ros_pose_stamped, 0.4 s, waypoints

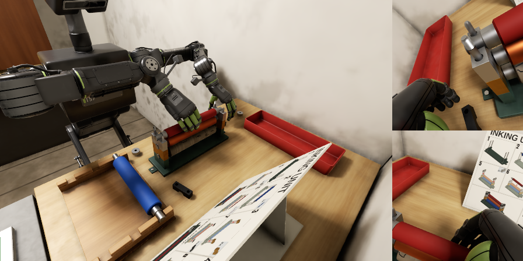R 455 176 949, 0 42 -91, 100 -1 -1, 23, tips 15 27 124, 20 66 125, 3 65 125, -12 63 122, -28 65 109. L 401 386 867, 0 1 -100, -95 -33 0, 74, tips 15 -2 125, 21 -92 125, 4 -91 125, -12 -92 121, -28 -93 108. Base. Camera 867 -193 1321, -59 55 -60, 67 75 3
right_pose: {position: {x: 0.4547, y: 0.1759, z: 0.9489}, orientation: {x: -0.693, y: -0.688, z: -0.151, w: 0.155}}
right_gripper: {position: 0.0232}
right_thumb: {thumb_x: 0.0152, thumb_y: 0.0273, thumb_z: 0.1240}
right_index: {index_x: 0.0204, index_y: 0.0661, index_z: 0.1255}
right_middle: {middle_x: 0.0035, middle_y: 0.0650, middle_z: 0.1251}
right_ring: {ring_x: -0.0124, ring_y: 0.0628, ring_z: 0.1218}
right_little: {little_x: -0.0281, little_y: 0.0647, little_z: 0.1091}
left_pose: {position: {x: 0.4015, y: 0.3859, z: 0.8669}, orientation: {x: -0.814, y: 0.580, z: 0.003, w: 0.002}}
left_gripper: {position: 0.0744}
left_thumb: {thumb_x: 0.0152, thumb_y: -0.0021, thumb_z: 0.1247}
left_index: {index_x: 0.0208, index_y: -0.0917, index_z: 0.1253}
left_middle: {middle_x: 0.0043, middle_y: -0.0914, middle_z: 0.1255}
left_ring: {ring_x: -0.0125, ring_y: -0.0923, ring_z: 0.1214}
left_little: {little_x: -0.0277, little_y: -0.0931, little_z: 0.1078}
base: {forward: 0.0000, left: 0.0000, turn_left: 0.000}

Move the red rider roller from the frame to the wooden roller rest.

right_pose: {position: {x: 0.4547, y: 0.1706, z: 1.0128}, orientation: {x: -0.736, y: -0.641, z: -0.161, w: 0.144}}
right_gripper: {position: 0.0095}
right_thumb: {thumb_x: 0.0183, thumb_y: 0.0551, thumb_z: 0.1139}
right_index: {index_x: 0.0200, index_y: 0.0496, index_z: 0.1204}
right_middle: {middle_x: 0.0039, middle_y: 0.0567, middle_z: 0.1221}
right_ring: {ring_x: -0.0126, ring_y: 0.0593, ring_z: 0.1206}
right_little: {little_x: -0.0275, little_y: 0.0640, little_z: 0.1091}
left_pose: {position: {x: 0.4019, y: 0.3865, z: 0.8675}, orientation: {x: -0.814, y: 0.581, z: 0.003, w: 0.002}}
left_thumb: {thumb_x: 0.0152, thumb_y: -0.0020, thumb_z: 0.1247}
left_index: {index_x: 0.0207, index_y: -0.0919, index_z: 0.1253}
left_middle: {middle_x: 0.0043, middle_y: -0.0916, middle_z: 0.1255}
left_ring: {ring_x: -0.0124, ring_y: -0.0920, ring_z: 0.1218}
left_little: {little_x: -0.0276, little_y: -0.0930, little_z: 0.1078}
base: {forward: -0.0002, left: 0.0001, turn_left: 0.000}
